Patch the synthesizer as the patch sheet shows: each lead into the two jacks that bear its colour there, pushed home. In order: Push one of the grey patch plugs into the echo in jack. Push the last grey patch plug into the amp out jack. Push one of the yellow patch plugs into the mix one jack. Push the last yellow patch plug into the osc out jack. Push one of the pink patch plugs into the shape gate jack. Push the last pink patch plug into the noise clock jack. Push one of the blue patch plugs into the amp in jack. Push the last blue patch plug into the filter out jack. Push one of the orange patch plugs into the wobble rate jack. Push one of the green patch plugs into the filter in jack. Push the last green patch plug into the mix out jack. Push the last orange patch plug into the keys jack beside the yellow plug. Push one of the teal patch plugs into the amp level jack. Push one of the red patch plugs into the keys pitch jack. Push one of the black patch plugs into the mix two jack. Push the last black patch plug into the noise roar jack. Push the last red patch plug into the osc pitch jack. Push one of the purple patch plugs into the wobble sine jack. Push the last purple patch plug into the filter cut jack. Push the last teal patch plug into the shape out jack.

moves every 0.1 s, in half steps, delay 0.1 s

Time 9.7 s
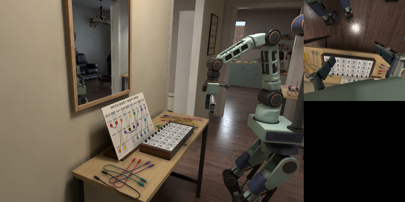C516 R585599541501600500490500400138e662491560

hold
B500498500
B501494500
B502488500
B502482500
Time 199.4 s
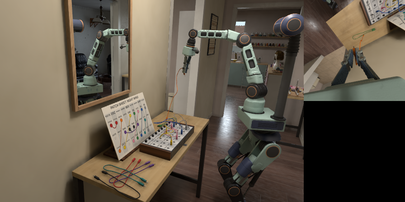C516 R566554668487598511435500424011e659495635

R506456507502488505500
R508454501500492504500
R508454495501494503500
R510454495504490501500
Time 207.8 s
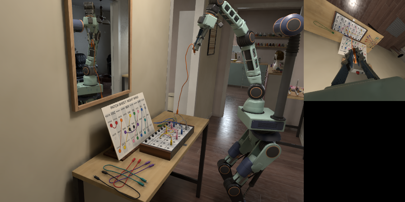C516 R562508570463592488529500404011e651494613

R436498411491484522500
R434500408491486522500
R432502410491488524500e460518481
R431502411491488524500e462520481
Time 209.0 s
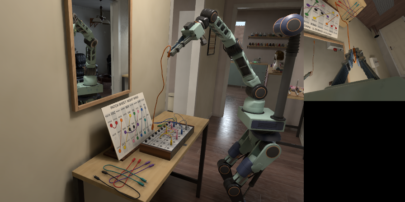C516 R522515511433562459552500414011e627509595

R443542420491494518500
R448548429492494516500
R455556438493496512500e469538480
R463564445495496509500
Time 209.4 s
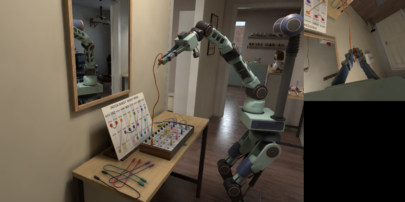C516 R512526494429552453555500417011e620517587

R470564456
R476560463499502504500
R476556467
R480556473497504501500
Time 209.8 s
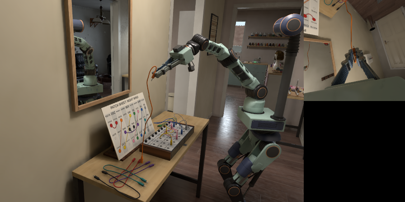C516 R506539485427549452555501417011e616524581

R489562483501506496500
R498564493505508491500
R503552497505508491500
R504538501505506493500
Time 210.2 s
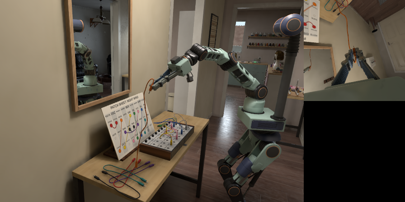C516 R505552482427553457551500414011e615528576

R503524503502504494500
R501518503501506496500
R503520503504508495500
R506526507505510493500
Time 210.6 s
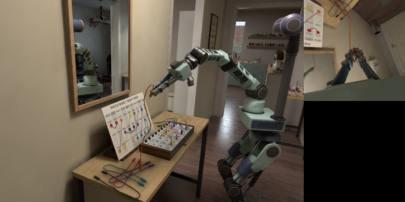C516 R506557483427557462547500412011e615529574

R515544516505516487500
R522564526508522479500
R526572532509526478500
R527576536509528476500
